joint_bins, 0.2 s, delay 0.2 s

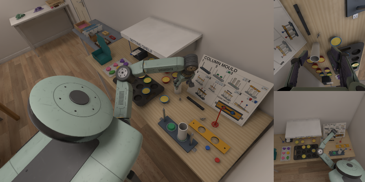R joints -32 118 79 96 78 105 66, 721 -120 1014, 21 25 -95, -75 66 1, 70. Torso joints 593. Base. Camera 51 -365 1764, 49 48 -73, 54 -82 -18

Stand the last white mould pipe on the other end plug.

128 124 136 127 138 122 131 149 128 128 128 128
